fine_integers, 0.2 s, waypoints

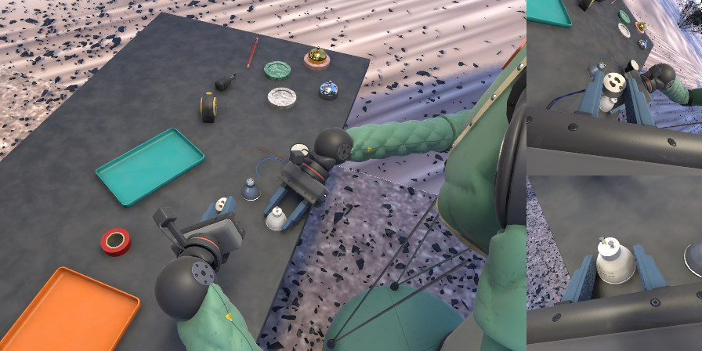R 444 116 16, 21 83 -51, 97 -25 0, 49. L 491 251 186, 35 -87 -35, -73 -49 48, 27. Camera 195 592 816, 33 -55 -77, -85 -52 0
44442,11560,1623,-18175,-14136,-10332,4855,49104,25093,18567,19432,-6536,9182,2733

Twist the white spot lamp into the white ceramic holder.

44450,11602,1588,-18183,-14138,-10313,3868,49704,24336,19671,19061,-5340,8067,6
